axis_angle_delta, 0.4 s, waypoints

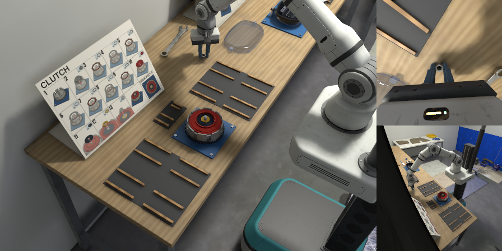R 697 -103 14, 1 0 -100, 74 67 1, 18. Base. Camera 43 1013 1118, 34 -53 -77, -83 -56 2

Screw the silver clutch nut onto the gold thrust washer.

position: -1.7 2.4 5.2; rotation: -0.01 0.01 1.00 7.4; gripper: 0.0
base: 0.0 0.0 0.0
